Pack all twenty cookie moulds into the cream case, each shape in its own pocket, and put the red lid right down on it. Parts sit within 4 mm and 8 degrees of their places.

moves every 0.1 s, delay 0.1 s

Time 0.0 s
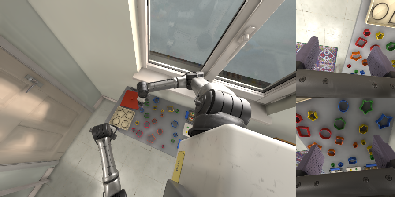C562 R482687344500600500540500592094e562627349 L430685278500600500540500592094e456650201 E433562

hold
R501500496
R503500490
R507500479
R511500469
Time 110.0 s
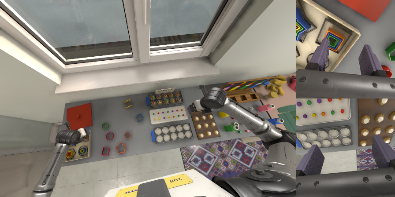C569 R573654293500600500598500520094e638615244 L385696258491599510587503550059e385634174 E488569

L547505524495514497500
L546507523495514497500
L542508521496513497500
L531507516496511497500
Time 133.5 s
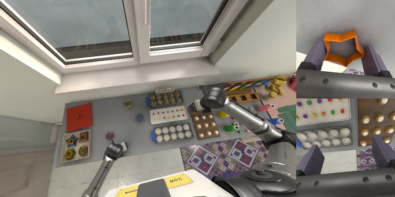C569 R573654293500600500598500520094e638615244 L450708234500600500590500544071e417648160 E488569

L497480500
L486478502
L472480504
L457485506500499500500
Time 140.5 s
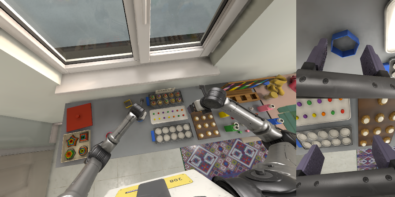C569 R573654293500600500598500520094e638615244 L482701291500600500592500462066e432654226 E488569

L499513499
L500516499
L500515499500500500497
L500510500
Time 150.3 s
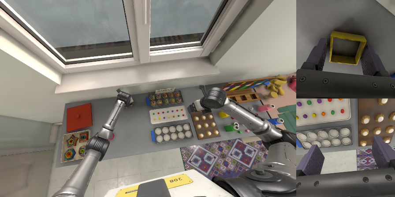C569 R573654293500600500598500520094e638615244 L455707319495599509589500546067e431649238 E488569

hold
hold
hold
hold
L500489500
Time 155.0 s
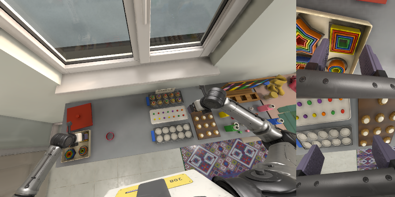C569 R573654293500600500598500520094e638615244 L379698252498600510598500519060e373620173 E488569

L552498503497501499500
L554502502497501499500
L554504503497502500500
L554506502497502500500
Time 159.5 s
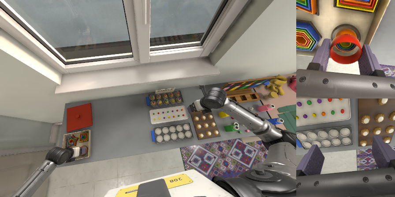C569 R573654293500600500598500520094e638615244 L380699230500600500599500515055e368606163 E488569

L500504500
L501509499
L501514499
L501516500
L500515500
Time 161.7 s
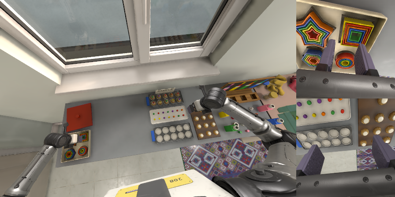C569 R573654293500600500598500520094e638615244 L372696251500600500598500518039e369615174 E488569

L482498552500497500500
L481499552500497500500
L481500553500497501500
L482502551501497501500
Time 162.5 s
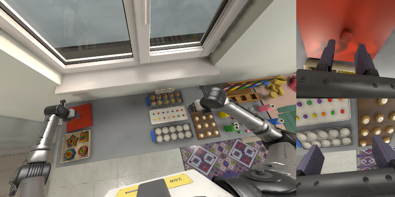C568 R573654293500600500598500520094e638615244 L358697290501600500597499526039e378628213 E488569

L498502503
hold
hold
L500504500
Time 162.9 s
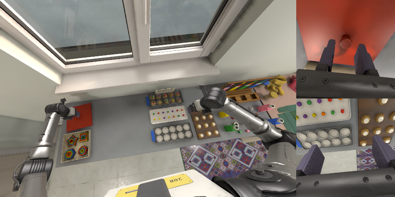C569 R573654293500600500598500520094e638615244 L357697292500600500597500526039e379628216 E488569

L501509499
L501515499
L500517499
L500515500
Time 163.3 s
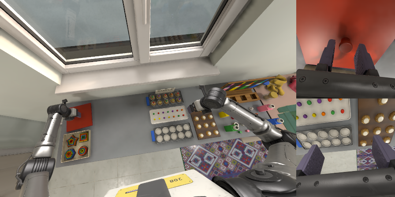C569 R573654293500600500598500520094e638615244 L357702291500600500597500526039e380629217 E488569

L500511500500500500481
L500507500
L500504500
hold
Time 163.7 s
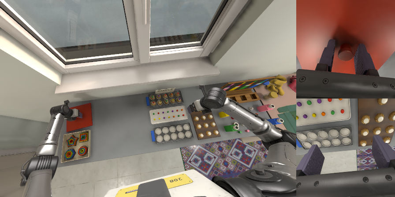C569 R573654293500600500598500520094e638615244 L357706291500600500597500526039e382631219 E488569

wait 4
L500500500500500500493
L500500500500500500504
hold
hold
L500489500
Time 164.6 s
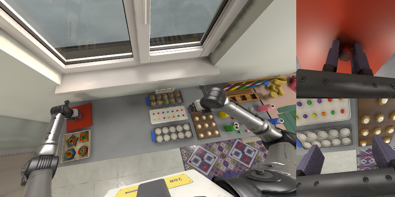C569 R573654293500600500598500520094e638615244 L357706292500600500597500526025e382631219 E488569

L500479498
L500476490
L502480479
L506486464500501500500
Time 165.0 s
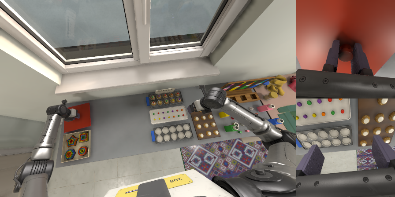C568 R573654293500600500598500520094e638615244 L358699289499600500597501526025e379629215 E488569

L508491453500502500500
L509495447500503499500
L509497446500503499500
L509499447
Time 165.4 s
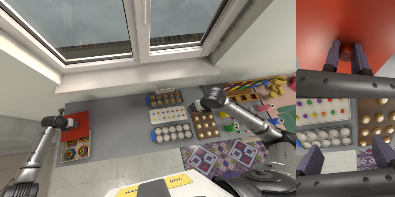C569 R573654293500600500598500520094e638615244 L361696270500600500597500523025e373625195 E488569

L509500448500502500500
L509501448500502500500
L508502451500502500500
L507502461499502500500
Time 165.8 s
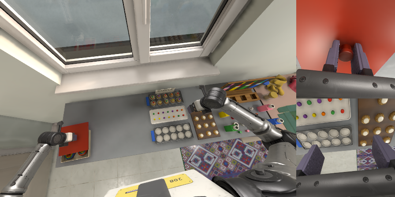C569 R573654293500600500598500520094e638615244 L365696248500600501598500520025e368615176 E488569

L505502474
L502501488500501500500
hold
hold
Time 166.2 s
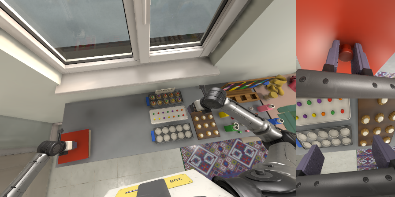C569 R573654293500600500598500520094e638615244 L367697238500600500598500518025e367608169 E488569

hold
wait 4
L499502500
L499505500
L499508500
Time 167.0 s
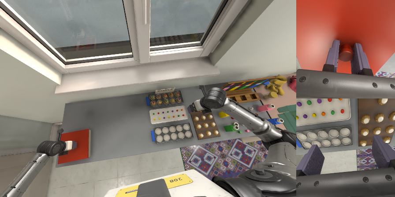C569 R573654293500600500598500520094e638615244 L367697238500600500598500518025e367608169 E488569

L500508500
L500508500
L500506500
hold
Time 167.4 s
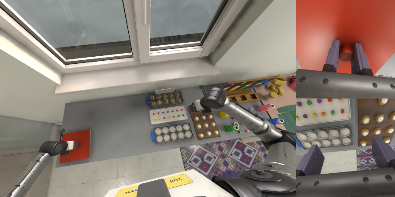C569 R573654293500600500598500520094e638615244 L367700238500600500598500518025e368611169 E488569

L500502500
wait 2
L500501500500500500535
L500500500
L500499500
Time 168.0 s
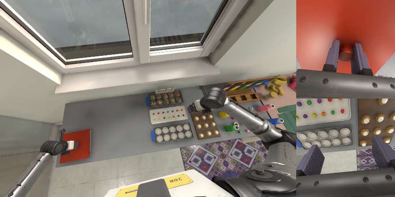C569 R573654293500600500598500520094e638615244 L367701239500600500598500518025e368611169 E488569

L500498500
L500492500
L500485499
L499475499
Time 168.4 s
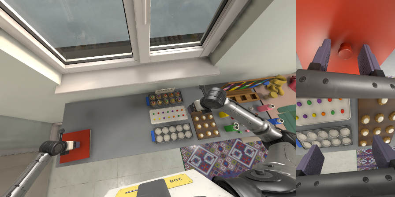C569 R573654293500600500598500520094e638615244 L367700239500600500598500518054e368610169 E488569

L497469498500500500534
L490463493e485460495
L484460488e490462487
L476461483e497469479
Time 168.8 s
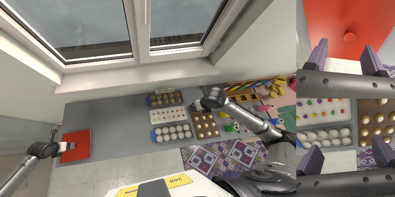C568 R573654293500600500598500520094e638615244 L364686237499600501598501518068e363598168 E488569

L472467479e510492469
L474476480e517509468
L481486484e517517476
L489494492e510512488
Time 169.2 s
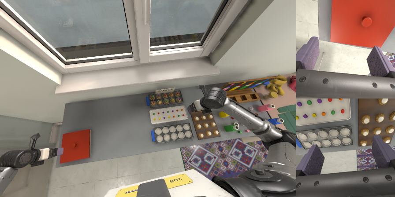C569 R573654293500600500598500520094e638615244 L355674230500600501598500518094e365593157 E488569

Le504505496
hold
hold
hold
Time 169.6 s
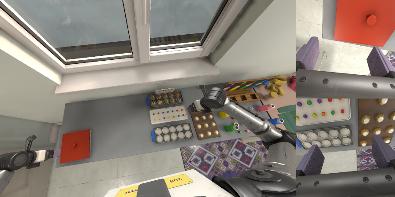C569 R573654293500600500598500520094e638615244 L352672228500600500598500518094e368595153 E488569

hold
hold
hold
hold
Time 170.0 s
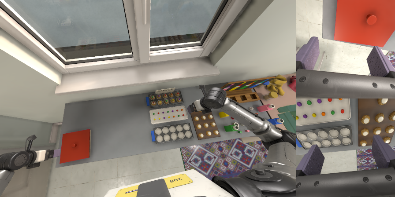C569 R573654293500600500598500520094e638615244 L352672228500600500598500518094e368595153 E488569

hold
hold
hold
hold
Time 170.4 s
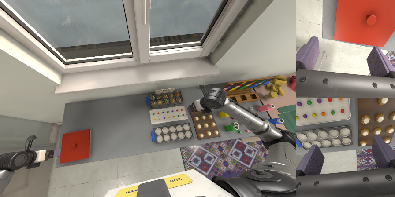C569 R573654293500600500598500520094e638615244 L352672228500600500598500518094e368595153 E488569

done
